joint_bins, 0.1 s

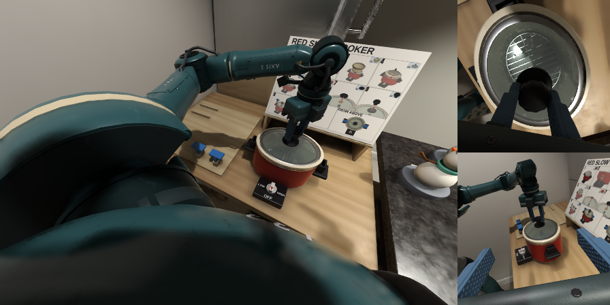R joints 58 26 -12 69 -64 103 -57, 521 -168 341, -17 97 -18, 99 17 0, 110. L joints 86 46 -76 103 -91 101 134, 457 202 192, 0 0 -100, 97 -23 0, 36. Torso joints 458. Base. Head 50 49. Camera 79 60 503, 42 51 -75, 77 -64 0

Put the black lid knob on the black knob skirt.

122 125 124 136 124 121 128 162 128 127 128 127 128 130 89 56 128 128 128 128 128 128
